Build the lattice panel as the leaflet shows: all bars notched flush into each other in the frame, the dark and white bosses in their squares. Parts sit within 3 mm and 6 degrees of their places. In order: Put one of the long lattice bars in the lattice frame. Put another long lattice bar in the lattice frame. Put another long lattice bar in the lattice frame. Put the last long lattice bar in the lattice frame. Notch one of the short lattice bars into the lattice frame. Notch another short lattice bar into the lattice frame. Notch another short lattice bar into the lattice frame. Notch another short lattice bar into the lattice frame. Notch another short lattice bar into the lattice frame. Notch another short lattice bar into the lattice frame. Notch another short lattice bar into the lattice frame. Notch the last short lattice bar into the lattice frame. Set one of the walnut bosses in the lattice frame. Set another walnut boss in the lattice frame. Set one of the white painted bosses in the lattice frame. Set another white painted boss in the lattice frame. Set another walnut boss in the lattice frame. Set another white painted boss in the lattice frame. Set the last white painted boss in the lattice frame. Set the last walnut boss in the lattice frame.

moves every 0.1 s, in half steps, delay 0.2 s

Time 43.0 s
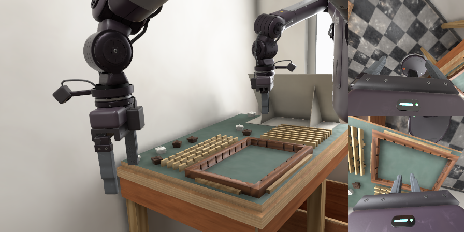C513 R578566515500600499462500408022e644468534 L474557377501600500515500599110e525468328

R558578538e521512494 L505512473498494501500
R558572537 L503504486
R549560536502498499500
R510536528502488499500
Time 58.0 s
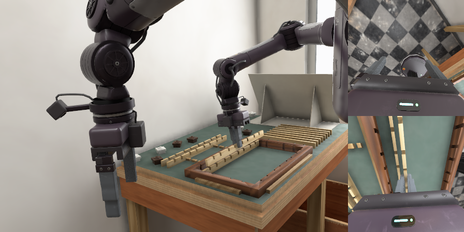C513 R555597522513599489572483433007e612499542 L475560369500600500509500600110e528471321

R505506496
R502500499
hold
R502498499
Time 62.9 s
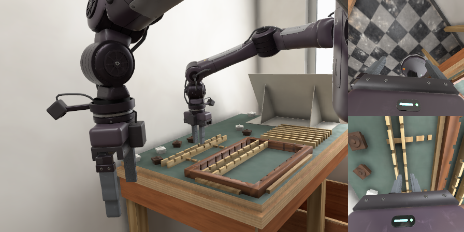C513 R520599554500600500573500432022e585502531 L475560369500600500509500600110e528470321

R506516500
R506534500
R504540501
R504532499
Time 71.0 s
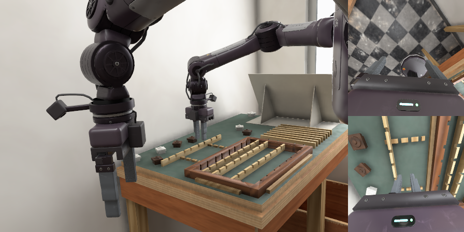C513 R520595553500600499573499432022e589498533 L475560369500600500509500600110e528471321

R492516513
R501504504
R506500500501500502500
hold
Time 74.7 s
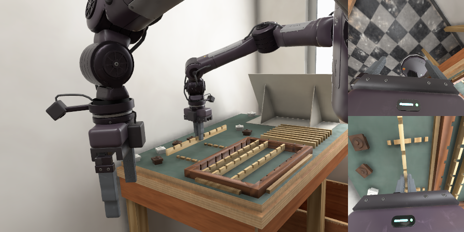C513 R522595552502600499573498432007e588498533 L475560369501600500509500600110e528471321

R574494429494500494500e554492521
R575496431494500494500e550500516
R575498431494500494500e547502513
R577502430494500494500e544506510
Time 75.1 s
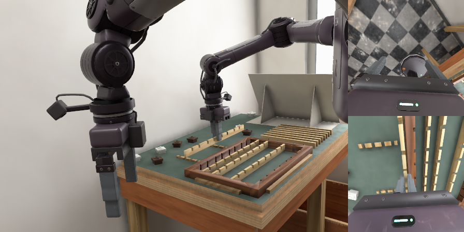C513 R539593537505600496573494432007e604495539 L475560369501600500509500600110e528471321

R575502431e543504508
R575502431496500495500
R575506431494500494500
R574510433
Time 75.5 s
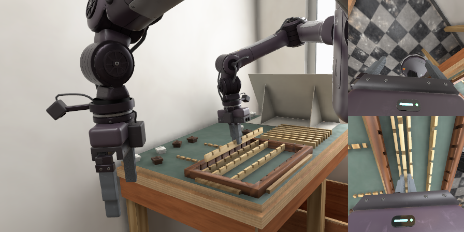C513 R555593522508599492573489432007e616496542 L475560369501600500509500600110e528470321

R568514435496500495500
R566518440496500495500
R550520455497500497500
R530522472497500497500
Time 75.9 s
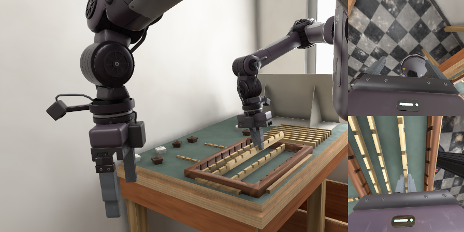C513 R571595507512599489572484433007e624498543 L475560369501600500509500600110e528470321

R515514488
hold
R502500499
hold
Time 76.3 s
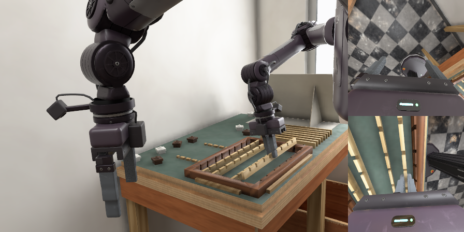C513 R578599500514598487572481433007e626500543 L475560369500600500509500600110e528470321

hold
hold
R500498500
R498498501
hold
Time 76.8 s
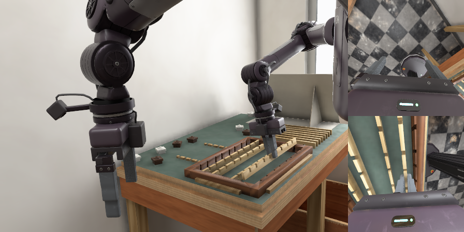C513 R579599500514598487572481433007e626500543 L475560369500600500509500600110e528470321

hold
hold
R503506501
R501512502
R499510498
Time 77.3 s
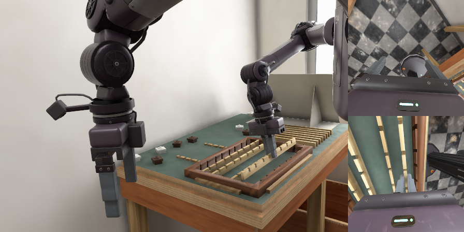C513 R578599500514598487572481433007e626500543 L475560369501600500509500600110e528470321

R496504495501498502500
R497500499
R499500504502500506500
R501502502509500512500
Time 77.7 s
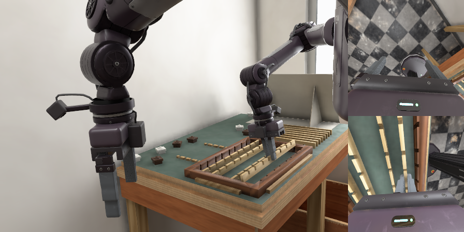C513 R578602500514598488572481433007e624501543 L475560369500600500509500600110e528470321

R504506499515500518500
R504506499517500517500
R502506499513500512500
R502502499507500508500
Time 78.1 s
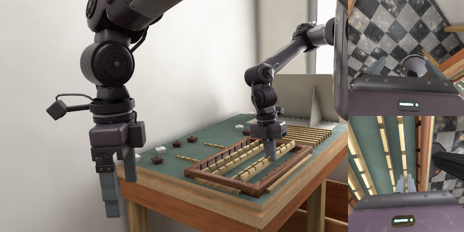C513 R578602500506600494573491432007e627501543 L475560369500600500509500600110e528470321

hold
hold
hold
R502508499e487496500
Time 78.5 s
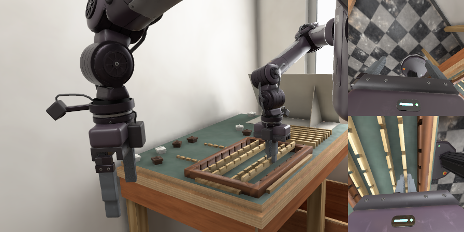C513 R578603500500600500574500432007e629502543 L475560369501600500509500600110e528470321

R502516499
R502518499
R502516499
R503510501
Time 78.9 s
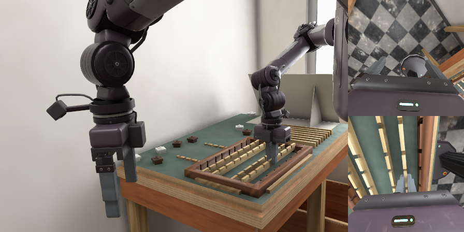C513 R578605500500600500573500432007e628502543 L475560369500600500509500600110e528470321

hold
hold
hold
R503502501500500500515
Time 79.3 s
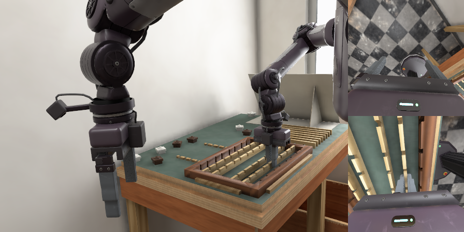C513 R578607500500600500574500432007e627502543 L475560369500600500509500600110e528470321

hold
hold
hold
R502502499
hold
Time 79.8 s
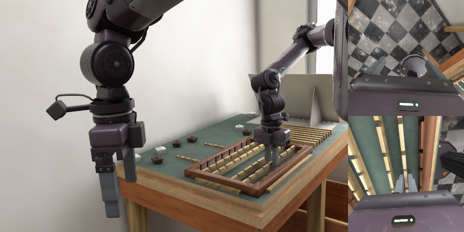C513 R578607500500600500573500432018e627502543 L475560369501600500509500600110e528470321

R502494499
R502478499
R501458502
R498442507
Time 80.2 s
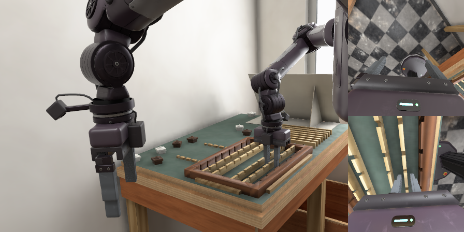C513 R578607500500600500574500432022e627502543 L475560369500600500509500600110e528470321

R490432519
R476432539
R464440560
R457452571
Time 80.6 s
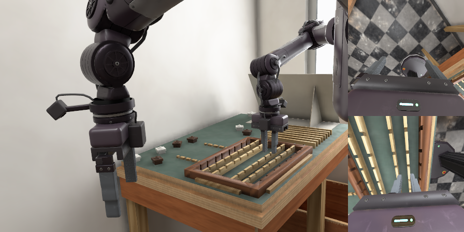C513 R576593503500600500574500432022e632499543 L475560369500600500509500600110e528470321

R458462572
R466472559
R476480540
R490488519
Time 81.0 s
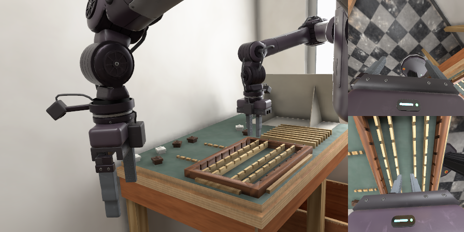C513 R566583519500600500573500432022e633497543 L475560369501600500509500600110e528470321

hold
hold
R502500499
B500500499
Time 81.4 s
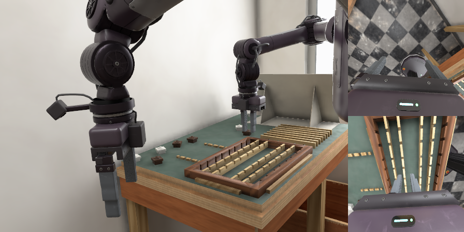C513 R564581522500600500573500432022e632496543 L475560369500600500509500600110e528470321

B501496491
B501490475
B502483458
B503478445
B503475438
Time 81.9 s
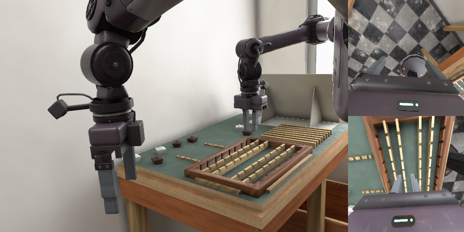C513 R568581525500600501571500430022e637496544 L474561375501600500512500599110e526470326

B503474435
B503475438
B502479447
B501485461
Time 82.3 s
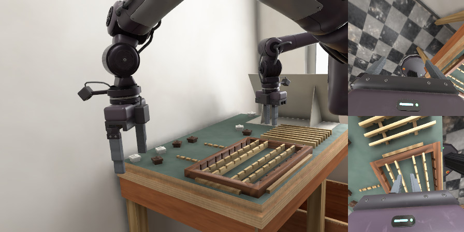C513 R594582544500600500557500418022e665496549 L474560414500600499530500595110e515470355

B501491477
L497502492502498499500
hold
hold
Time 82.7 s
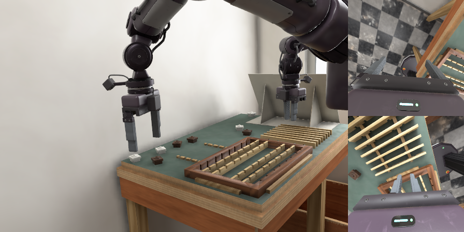C513 R614582554500600500546500411022e685496549 L479560440500600499542501591110e512470376

hold
hold
hold
hold
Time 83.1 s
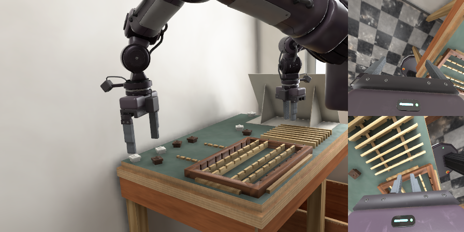C513 R613581553500600500546500411022e684496549 L477560438501600500541500591110e512470376

L501498497
hold
hold
R501502502500486500500
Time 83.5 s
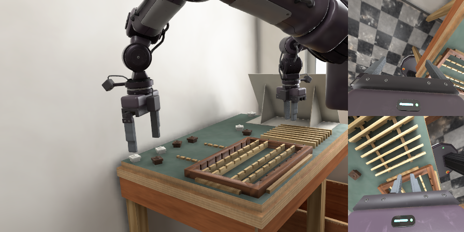C513 R613582553500600500546500411022e685496549 L478560439500600500541500591110e512470376

R500506506500472500500
R498512511500458500500
R497514514500444500500
R497516514500438500500
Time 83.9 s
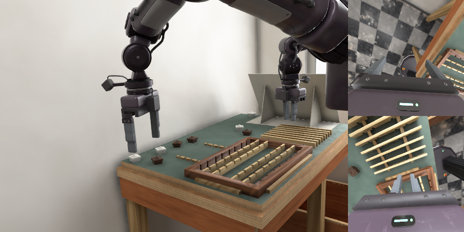C513 R613582554500600500555500417022e684496549 L478560439500600500541500591110e512470376

R497516514500438500500
R496516512501438502500
R496516512501438502500
R498518513500436500500e483496506
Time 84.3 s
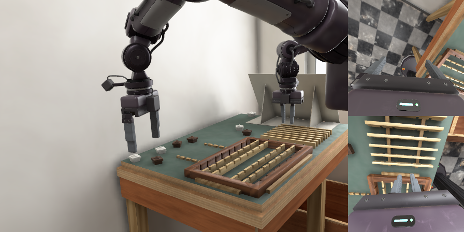C513 R612586557500600500586500449022e682497550 L478560439500600500541500591110e512470376

R498518513502436499500e481494507
R496518512503438501500
R497520510500438500500
R499520509500438500500
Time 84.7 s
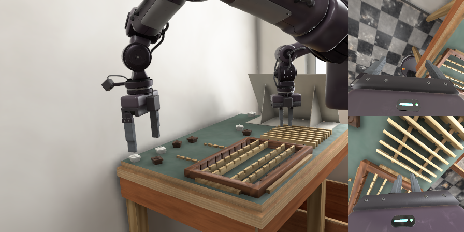C513 R611590560500600500600500495022e680497551 L478560439500600500541500591110e512470376

R498520507500436500500
R498520505500438500500
R501520502500442500500
R501516502501452502500e490498502
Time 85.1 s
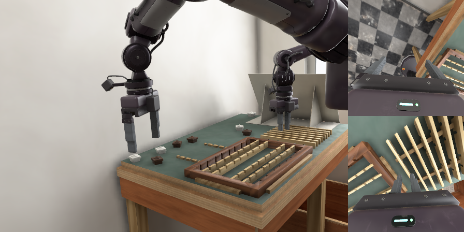C513 R610595563500600500591500542022e677497552 L478560439500600500541500591110e512470376

R502510499501466502500e488494502
R502504499500482500500e492498503
hold
hold
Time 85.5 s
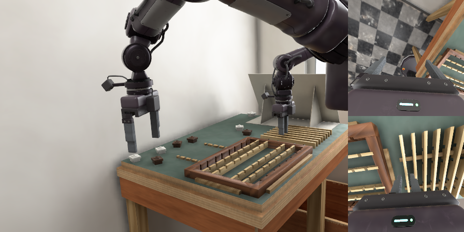C513 R610599563500600500570500572022e676497552 L478560439500600500541500591110e512471376

hold
R501516497501500502500
R503534497
R504538499
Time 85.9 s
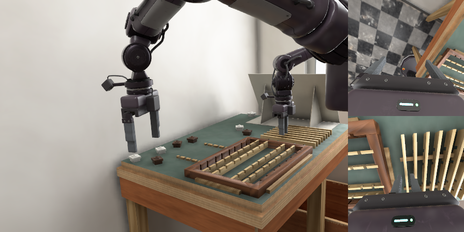C513 R610599564500600500568500574022e676497552 L478560439500600500541500591110e512471376

R502532499
R502518499
hold
hold
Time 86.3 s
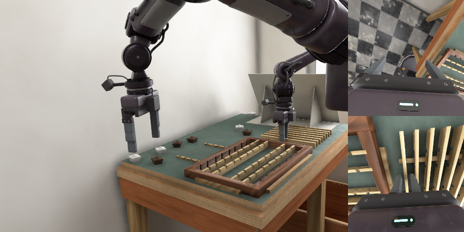C513 R610607563500600500568500574022e674500553 L478560439500600500541500591110e512471376

R501498497500500500478
hold
hold
R502498499
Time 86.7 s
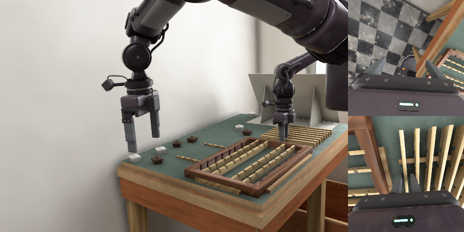C513 R610608563500600500568500574022e674500553 L478560439500600500541500591110e512471376

hold
hold
R501496497
R501488497
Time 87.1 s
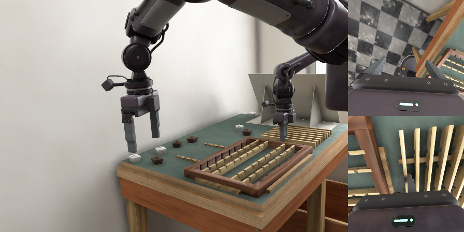C513 R610608563500600500568500574007e674500553 L478560439501600500541500591110e512471376

R502476499
R502462499
R499454496
R483454483497500503500
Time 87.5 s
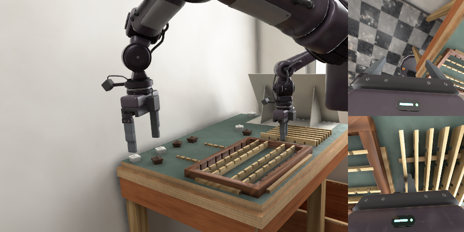C513 R610604563500600500568500574007e675499553 L478560439501600500541500591110e512471376

R464464466494500506500
R445476454490500508500e467488510
R432488441489500510500
R432500440489500510500
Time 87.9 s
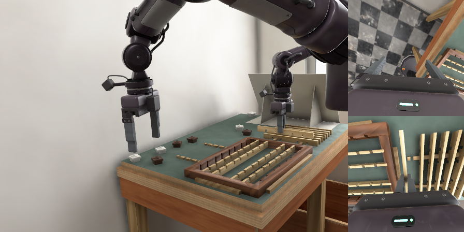C513 R605595559496600497568505573007e676497552 L478560439500600500541500591110e512471376

R439512443489500510500
R455518459491500510500
R477522477494500506500
R492514490
